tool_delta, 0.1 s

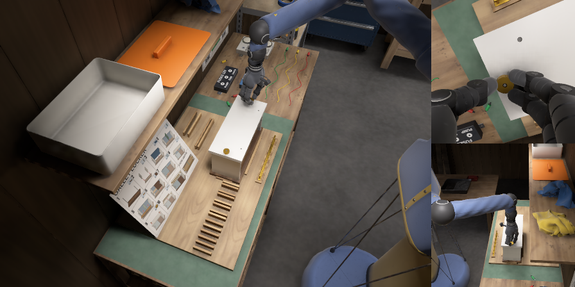R 162 1098 1115, 0 100 0, -74 0 -67, 14, tips 0 -19 176, 15 17 178, -15 18 178. Base. Camera 1332, -1 79 61, 100 1 0

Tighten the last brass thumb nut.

R500500501500500549486t500515494i500487495m500486495 B500500500
